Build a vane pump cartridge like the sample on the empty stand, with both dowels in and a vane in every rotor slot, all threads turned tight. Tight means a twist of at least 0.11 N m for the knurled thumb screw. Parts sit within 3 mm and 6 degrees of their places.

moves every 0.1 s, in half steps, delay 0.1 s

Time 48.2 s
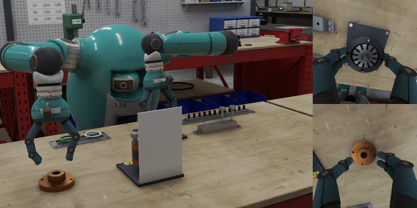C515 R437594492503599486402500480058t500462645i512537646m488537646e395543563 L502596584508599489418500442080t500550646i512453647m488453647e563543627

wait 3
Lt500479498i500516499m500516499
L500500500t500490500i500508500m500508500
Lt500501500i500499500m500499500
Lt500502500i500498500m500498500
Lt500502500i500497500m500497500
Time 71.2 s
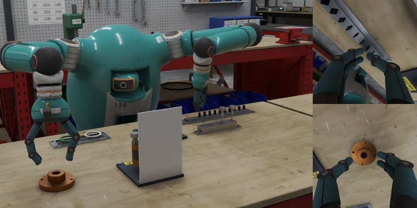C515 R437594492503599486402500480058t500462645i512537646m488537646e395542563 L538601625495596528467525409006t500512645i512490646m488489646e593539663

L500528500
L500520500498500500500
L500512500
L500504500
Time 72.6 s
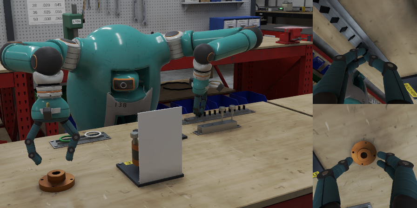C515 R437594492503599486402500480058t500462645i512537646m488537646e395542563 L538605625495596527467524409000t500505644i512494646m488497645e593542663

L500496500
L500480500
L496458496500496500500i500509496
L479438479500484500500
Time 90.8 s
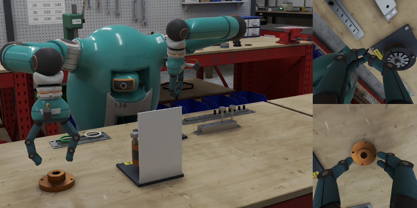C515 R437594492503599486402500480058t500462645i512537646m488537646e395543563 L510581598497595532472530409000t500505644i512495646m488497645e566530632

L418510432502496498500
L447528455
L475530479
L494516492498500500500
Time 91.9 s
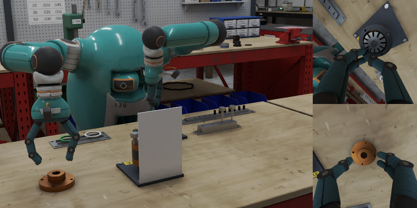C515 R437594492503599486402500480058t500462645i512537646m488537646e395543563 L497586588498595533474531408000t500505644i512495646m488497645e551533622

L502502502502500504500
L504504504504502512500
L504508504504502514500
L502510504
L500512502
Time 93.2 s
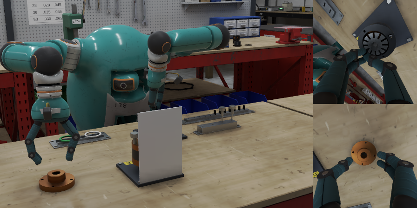C515 R437594492503599486402500480058t500462645i512537646m488537646e395543563 L498589589491593535471531409000t500505644i512495646m488497645e554536623

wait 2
L500498500
L500494498
L500488498
L498486498i500511495
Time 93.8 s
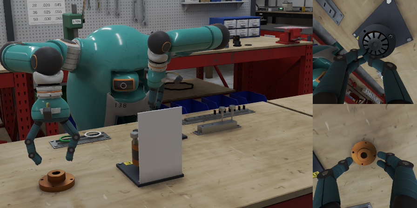C515 R437594492503599486402500480058t500462645i512537646m488537646e395543563 L498588588491593535471531409000t500505644i512495646m488497645e554536623

L498490496
L500492496
hold
hold
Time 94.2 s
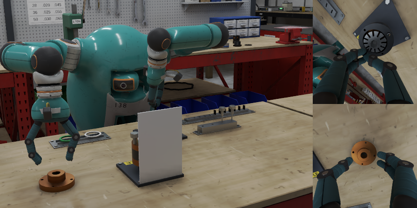C515 R437594492503599486402500480058t500462645i512537646m488537646e395543563 L498586588491593535471531409000t500505644i512495646m488497645e553535623

hold
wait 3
L500502502498498496500
L498506504494496490500
L498508506492496490500
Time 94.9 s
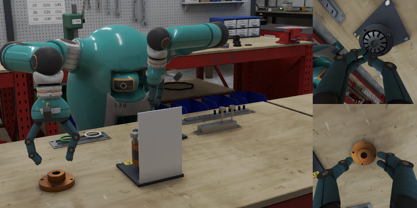C515 R437594492503599486402500480058t500462645i512537646m488537646e395543563 L498587588494594533474530408000t500505644i512495646m488497645e553534623

L498510504
L500510500498498498500
L500510498
L500508500
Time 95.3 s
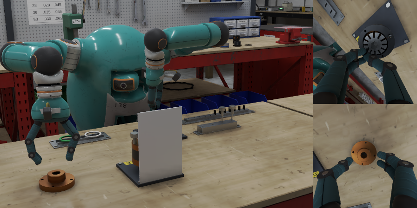C515 R437594492503599486402500480058t500462645i512537646m488537646e395543563 L498589588496595530476529407000t500505644i512495646m488497645e554534623

L500506502
L500508500
L500510500
L500508500
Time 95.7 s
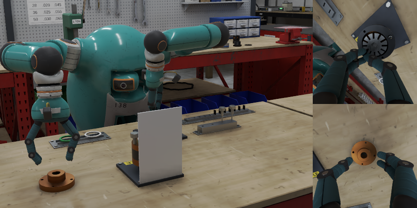C515 R437594492503599486402500480058t500462645i512537646m488537646e395543563 L498590589496595531476529407000t500505644i512495646m488497645e554535623

hold
hold
hold
Lt500496498i500506498m500503499
Lt500499500i500501500m500501500
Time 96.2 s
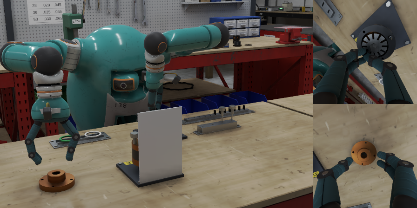C515 R437594492503599486402500480058t500462645i512537646m488537646e395543563 L498591589496595531476529407000t500505644i512494646m488497645e554535623

Lt500501500i500499500m500498500
Lt500503500i500497500m500497500
Lt500503499i500497499m500496499
Lm500497500
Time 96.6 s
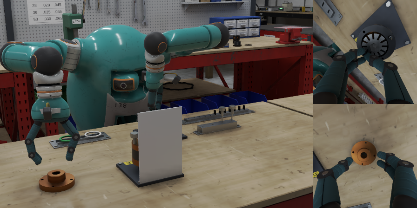C515 R437594492503599486402500480058t500462645i512537646m488537646e395543563 L498591589496595531476529407000t500508644i512492646m488494645e554535623

hold
Lt500502501m500498501
L502490502t500502501i500499501m500497501
L506472506t500502501m500497501
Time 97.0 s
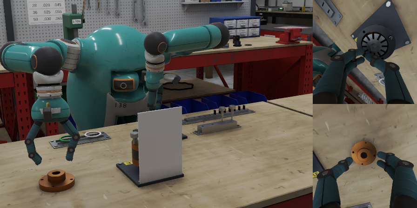C515 R437594492503599486402500480058t500462645i512537646m488537646e395543563 L498590589496595531476529407002t500510645i512490646m488492646e554535623

L529470523500502500500t500502501i500499501
L561486548500502502500
L586506566498504502500
L594516573498504502500
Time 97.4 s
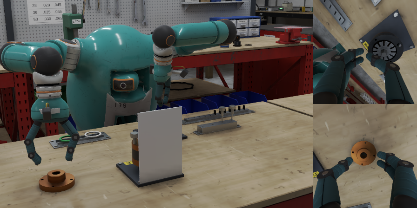C515 R437594492503599486402500480058t500462645i512537646m488537646e395543563 L509587598495595530474528407005t500511645i512489647m488490646e567533631

L594520575500504502500
L590524576500504502500
L592526573500504502500e573506592
L592528573500504502500e567506600
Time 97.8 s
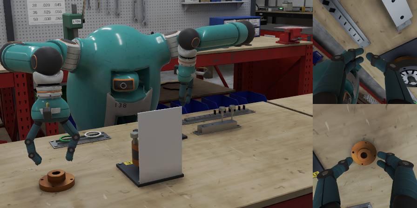C515 R437594492503599486402500480058t500462645i512537646m488537646e395543563 L529592614495596529471526408005t500512646i512489647m488490646e585535650

L592530573498504502500e557508604
L592530573e549506611
L580526564500504500500
L561522552500504500500
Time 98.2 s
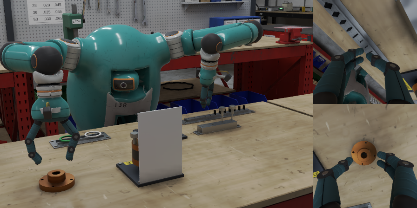C515 R437594492503599486402500480058t500462645i512537646m488537646e395542563 L548598629494596527468524408005t500512646i512489647m488490646e596537673

L539514531
L516504512500500500500
L504502502
L500500500
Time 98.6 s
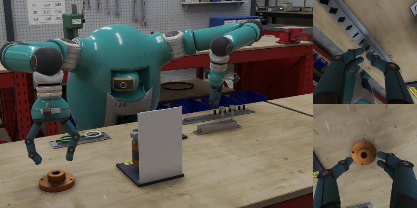C515 R437594492503599486402500480058t500462645i512537646m488537646e395542563 L553600633494596527467524409005t500512646i512489647m488490646e597537680

hold
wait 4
L500512500
L500524498
L500528500
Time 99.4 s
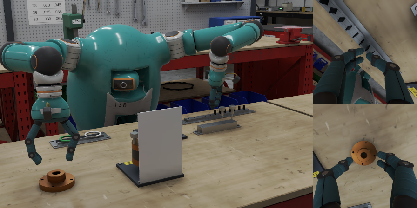C515 R437594492503599486402500480058t500462645i512537646m488537646e395542563 L553602633494596527468524408005t500512646i512489647m488490646e597538679

L500522500
hold
L500504500
Lt500496500i500505500m500503501
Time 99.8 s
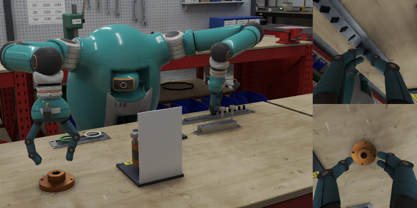C515 R437594492503599486402500480058t500462645i512537646m488537646e395542563 L553605633494596527468524409005t500511645i512489647m488490646e598539679

Lt500495500i500506500m500504501
Lt500495500i500506500m500505500
Lt500498499i500502499m500502499
Lt500494497i500505497m500504498
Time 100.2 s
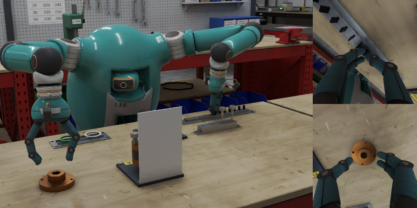C515 R437594492503599486402500480058t500462645i512537646m488537646e395542563 L553606633494596527468524409000t500507646i512494647m488494647e598539679

Lt500490495i500509496m500507497
Lt500489494i500510495m500508496
Lt500490495i500511495
Lm500506497
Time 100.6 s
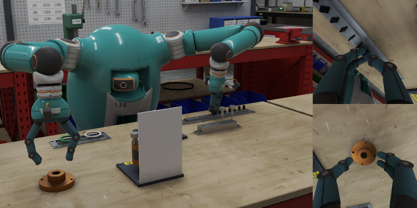C515 R437594492503599486402500480058t500462645i512537646m488537646e395542563 L553606633494596527468524409000t500505644i512495646m488497645e598539679

hold
hold
L498476498
L492450494500502500500
L469432475500508500500
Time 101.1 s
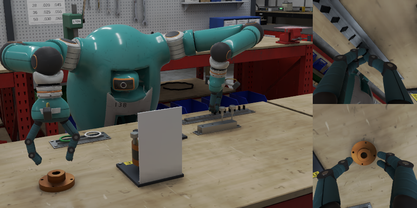C515 R437594492503599486402500480058t500462645i512537646m488537646e395542563 L553602633494596527467524409000t500505644i512495646m488497645e597538679

L445428454502514498500e476472423
L422434434504520498500e457472389
L410448424504522496500
L402460421502524496500
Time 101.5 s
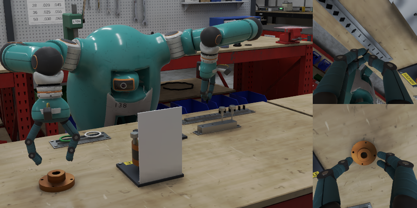C515 R437595492503599486402500480058t500462645i512537646m488537646e395543562 L540588622499596529457526413000t500505644i512495646m488497645e589532658

L400470421502524498500e413472384
L400478419502526498500e401464397
L398484419502526496500e389464405
L398494419500526496500e380474413
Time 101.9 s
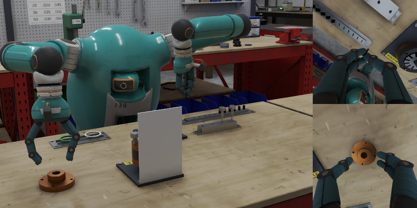C515 R437594492503599486402500480058t500462645i512537646m488537646e395542563 L519582605507595531443529423000t500505644i512495646m488497645e567526634

L406504423500524496500e384490429
L430520442500516498500e413506450
L459532465500510500500e451520471
L484524484
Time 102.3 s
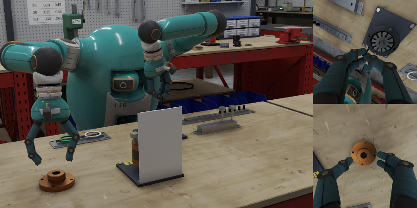C515 R437595492503599486402500480058t500462645i512537646m488537646e395543562 L501584591514594531433532433000t500505644i512495646m488497645e548527623

hold
L502502500498500500500
hold
L500500500
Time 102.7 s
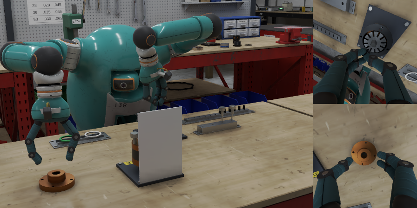C515 R437594492503599486402500480058t500462645i512537646m488537646e395543563 L500586590514594530432531434000t500505644i512495646m488497645e547527622

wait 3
L502502502
L504506504498498498500
L504508504
L502510502
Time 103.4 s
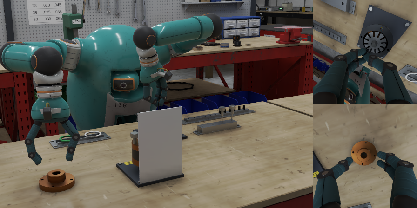C515 R437594492503599486402500480058t500462645i512537646m488537646e395543563 L500587590515595529433531433000t500505644i512495646m488497645e548527623

L500512500500500498500
L500510500
L500508500
L500508500
